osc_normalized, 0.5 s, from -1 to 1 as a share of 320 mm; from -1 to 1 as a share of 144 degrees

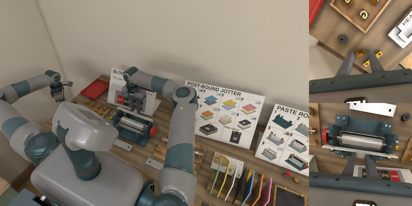R 587 204 116, 0 0 -100, 0 100 0, 29. L 477 686 22, 0 0 -100, -69 -72 0, 45. Base. Camera -123 -306 992, 64 35 -68, 46 -89 -2

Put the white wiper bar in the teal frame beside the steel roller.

[-0.003, 0.000, -0.036, -0.003, -0.002, 0.000, 0.70, 0.000, 0.000, 0.000, 0.000, 0.000, 0.000, 0.30, 0.000, 0.000, 0.000]
